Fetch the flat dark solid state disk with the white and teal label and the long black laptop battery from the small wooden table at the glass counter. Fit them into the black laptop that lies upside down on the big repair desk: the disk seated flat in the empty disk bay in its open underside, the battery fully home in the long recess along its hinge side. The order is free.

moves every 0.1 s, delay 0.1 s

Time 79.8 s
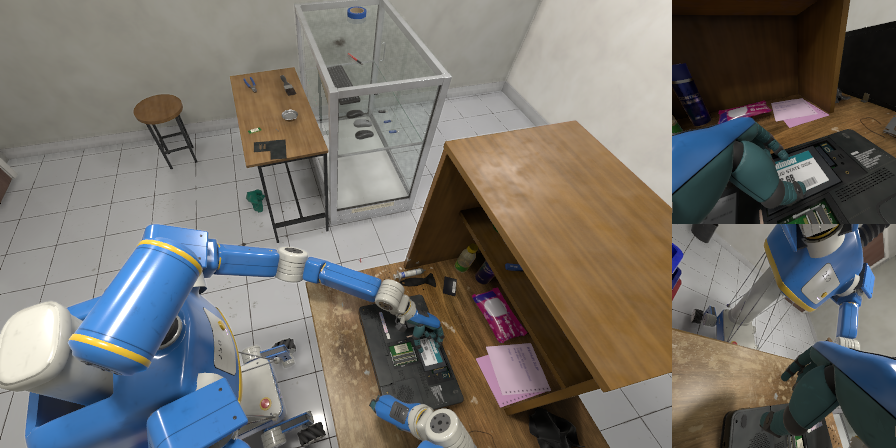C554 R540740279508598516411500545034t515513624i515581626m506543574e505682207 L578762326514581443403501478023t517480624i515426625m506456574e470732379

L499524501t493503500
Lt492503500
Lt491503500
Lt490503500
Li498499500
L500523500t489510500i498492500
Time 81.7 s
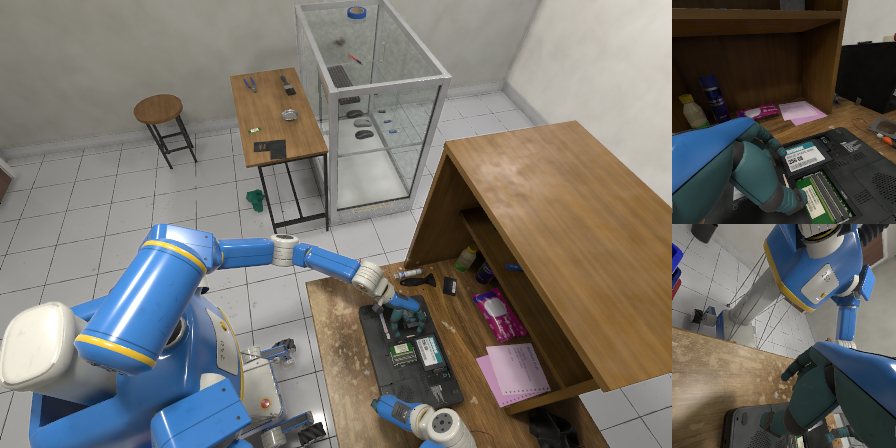C554 R541740279508598516411500545034t515513624i515581626m506543574e505682207 L558749334514581442403500477034t514487624i515419625m506456574e459738397

L453485520498500500500
L459488518
L467490515499501500500
L478493510
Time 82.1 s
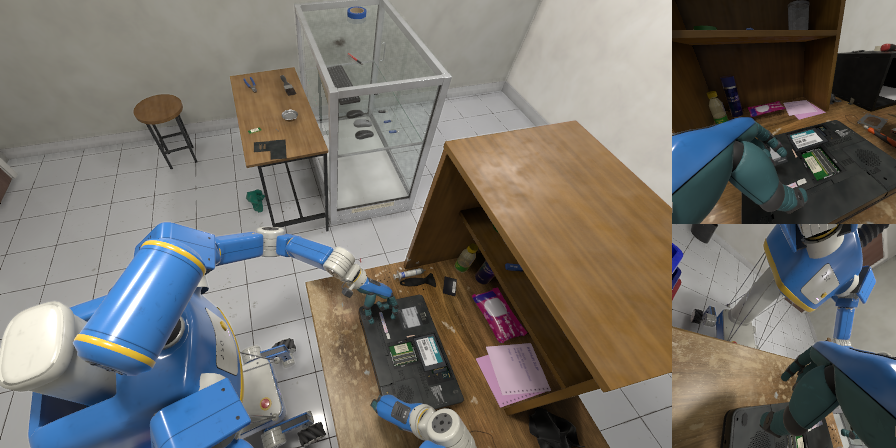C554 R541740279508598516411500545034t515513624i515581626m506543574e505682207 L539744342514579441403500477034t515487624i515420625m506456574e446743408

L487496505
L494497502
L497498502
hold
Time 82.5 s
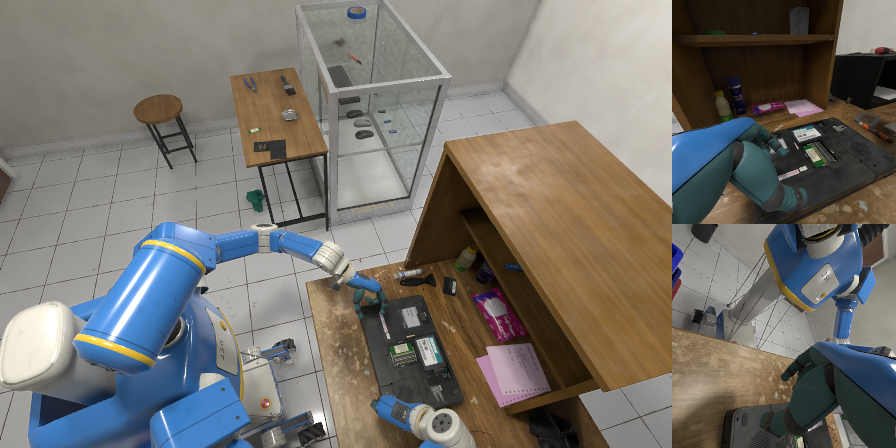C554 R541740279508598516411500545034t515513624i515581626m506543574e505682207 L533742345514579440402500478034t515487624i515420625m506456574e442744412

L498499501
hold
hold
hold
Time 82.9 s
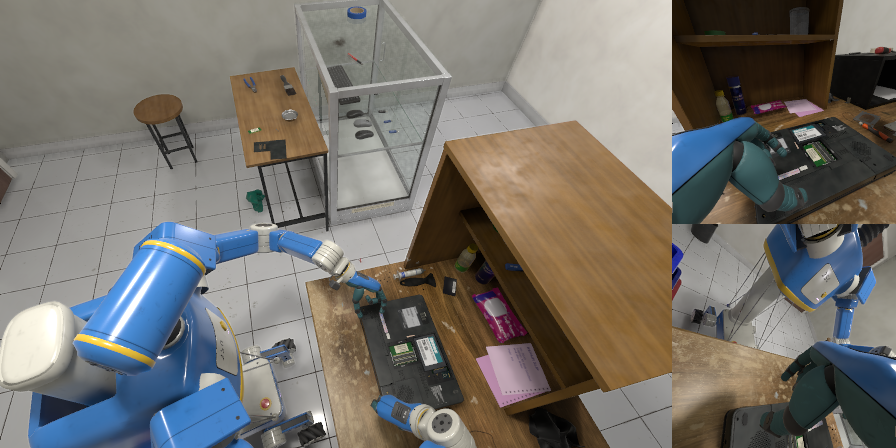C554 R541740279508598516411500545034t515513624i515581626m506543574e505682207 L532742345514579440402500478034t515487624i515420625m506456574e441744412

hold
hold
hold
hold
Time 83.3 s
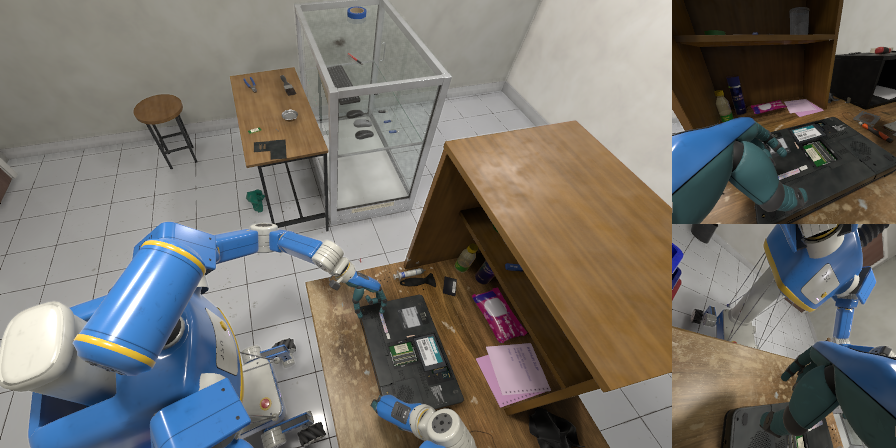C554 R541740279508598516411500545034t515513624i515581626m506543574e505682207 L532742345514579440402500478034t515487624i515420625m506456574e441744412

done
